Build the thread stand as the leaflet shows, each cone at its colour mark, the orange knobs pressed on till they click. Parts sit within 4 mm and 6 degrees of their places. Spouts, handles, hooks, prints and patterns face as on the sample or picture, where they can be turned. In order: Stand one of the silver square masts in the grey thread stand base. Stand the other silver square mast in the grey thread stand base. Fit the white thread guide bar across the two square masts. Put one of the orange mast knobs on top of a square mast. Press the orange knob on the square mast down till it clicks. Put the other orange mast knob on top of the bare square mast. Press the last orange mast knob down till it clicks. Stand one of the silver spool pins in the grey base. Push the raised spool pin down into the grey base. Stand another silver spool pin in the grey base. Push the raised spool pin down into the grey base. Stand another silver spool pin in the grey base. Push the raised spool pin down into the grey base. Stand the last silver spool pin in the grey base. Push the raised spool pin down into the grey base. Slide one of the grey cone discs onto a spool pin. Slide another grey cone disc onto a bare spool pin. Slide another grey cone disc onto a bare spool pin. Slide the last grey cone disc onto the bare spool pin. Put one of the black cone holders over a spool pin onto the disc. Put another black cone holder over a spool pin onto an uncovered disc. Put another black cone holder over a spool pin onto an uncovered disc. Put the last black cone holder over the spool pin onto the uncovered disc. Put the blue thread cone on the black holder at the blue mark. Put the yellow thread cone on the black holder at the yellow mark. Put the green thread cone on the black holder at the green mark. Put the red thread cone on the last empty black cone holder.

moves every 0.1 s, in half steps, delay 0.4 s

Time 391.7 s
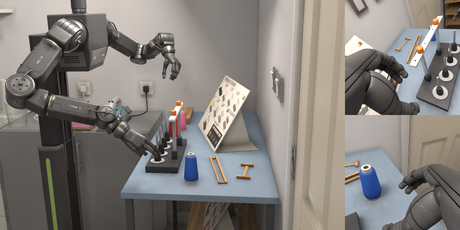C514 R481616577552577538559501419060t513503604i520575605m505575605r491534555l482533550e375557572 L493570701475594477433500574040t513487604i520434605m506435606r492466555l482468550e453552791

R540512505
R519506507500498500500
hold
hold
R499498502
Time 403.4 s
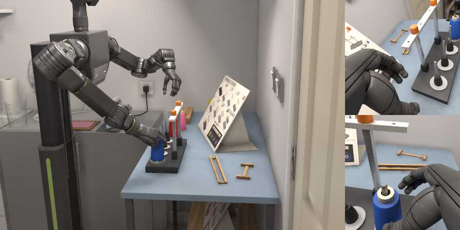C514 R479616604519579558595500469057t513505605i520574605m506574606r492534555l482533549e401532556 L492589702475594477433500574040t513487604i520434605m506435606r492466555l482468550e452571791

R495382496e471398523
R496398499e475416524
R496426501
R498454501
hold
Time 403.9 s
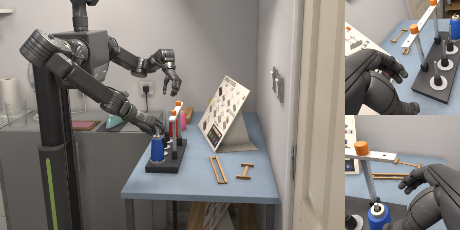C514 R478599601518579559595500470057t513505605i520574605m506574606r492534556l482533550e395515558 L493589702474594477433500574040t513487604i520434605m506435606r492466555l482468550e452571791

hold
hold
hold
R498498501
R501496502499500498500
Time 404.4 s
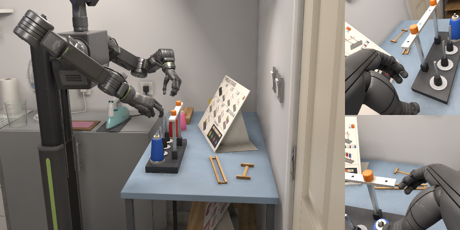C514 R478586601519579559595500470057t513505605i520574605m506574606r492534556l482533550e392507561 L492589702475594477433500574040t513487604i520434605m506435606r492466555l482468550e453571791

R511494507498500493500
R522490512495498486500e503526490
R534484518493498481500e504542487
R544480520490498476500e503558482
R549478524487498473500e505572481
R551476525482500474500e507586481
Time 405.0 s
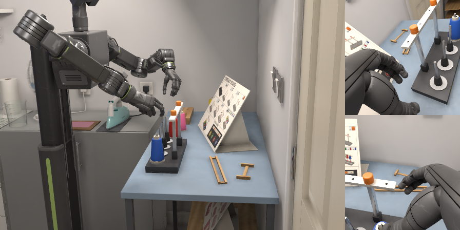C514 R479586602521579558595497470057t513505605i520574605m506574606r492534556l482533550e393508560 L492589702475594477433500574040t513487604i520434605m506435606r492466555l482468550e452571791

R549478526479498478500e509598484
R541482526477496485500e510608488
R529486531475490491500
R515490535475484499500
R501492542478474504500e509620507
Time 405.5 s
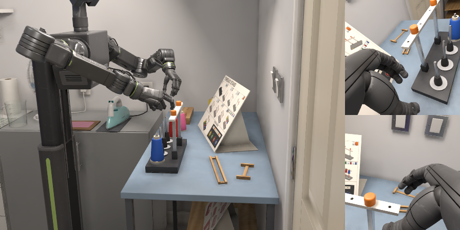C514 R490582606534580550594478473057t513505605i520574605m506574606r492534556l482533550e394522557 L492589702475594477433500574040t513487604i520434605m506435606r492466555l482468550e453571791

R487492548479464507500e507616512
R475488553484452506500e507608519
R466484557487446503500e506602522
R460480555490442497500e505592526
R457478550494444492500e505582528
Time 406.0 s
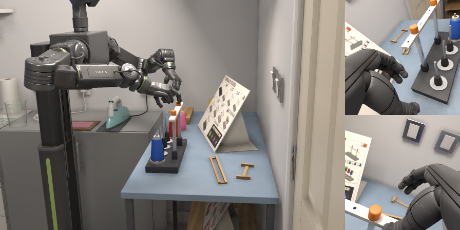C514 R494580613529587541596474488057t513505605i520574605m506574606r492534556l482533550e395545557 L492589702475594477433500574040t513487604i520434605m506435606r492466555l482468550e453571791

R459476543497448489500e503568526
R466478534499456487500e502552521
R472482526501466490500e503538518
R481488516502478494500e503524511
R489492509501488496500
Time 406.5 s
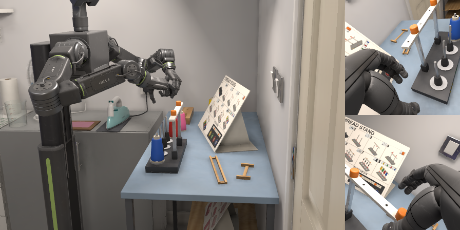C514 R485576624514589543591472529057t513505605i520574605m506574606r492534556l482533550e396564562 L492589702475594477433500574040t513487604i520434605m506435606r492466555l482468550e452571791

R495496503
hold
hold
hold
L501502511500498500500t500504500i500496500m499496499
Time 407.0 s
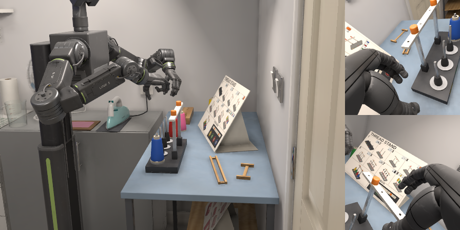C514 R482574627512588545586468540057t513505605i520574605m506574606r492534556l482533550e396569564 L492589702475594477433500574040t513487604i520434605m506435606r492466555l482468550e452571791

L508504525498496499500t500509500i500491500m499490499
L515510550498490499500t500509500i500491500m500490500
L525516573496484499500
L534522601494476500500t500503500
L539524621492468500500
L542526632492462500500
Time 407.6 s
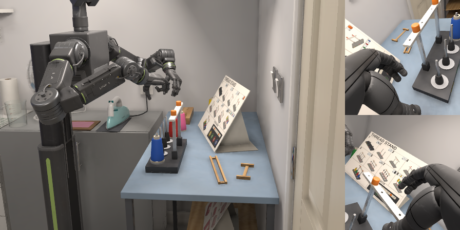C514 R483574626512588546586468541057t513505605i520574605m506574606r492534556l482533550e396569564 L494590706475594475430501572057t513495604i520426605m505426605r492466555l482468550e450570794

L544526635492456500500
L543526630490454499500
L540524625490452499500
L540524619490452499500
L537522614490450499500
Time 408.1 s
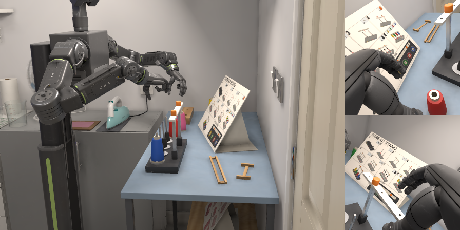C514 R482574627512588546586468541057t513505605i520574605m506574606r492534556l482533550e396569564 L503595730482592464415504552060t513497604i520425605m506424605r492466555l482468550e436557806

L536520610490450499500
L535520607490450499500
L533520605490452499500
L531522606490452499500
L530522608490452499500
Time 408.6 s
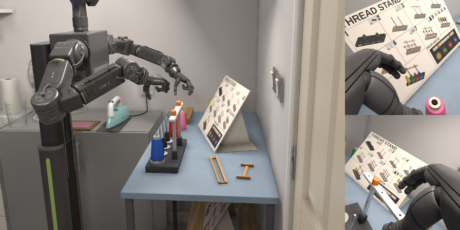C514 R483574627512588546586468540057t513505605i520574605m506574606r492534556l482533550e396569564 L511600752495589454403507523060t513497604i520425605m506424605r492466555l482468550e429539812

L528520607490450499500
L528520609489450501500
L528522609489450501500
L531522614487452501500
L532524617490452499500
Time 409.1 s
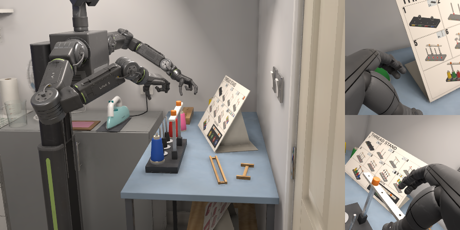C514 R483574627512588545586468541057t513505605i520574605m506574606r492534556l482533550e396569564 L519604773512585448401507489060t513497604i520425605m506424605r492466555l482468550e429532812

L535528622490452499500
L538530627490450499500e495580495
L543532630490452499500e500608485
L548538627490456499500e514624473
L553544608492462500500e534622460
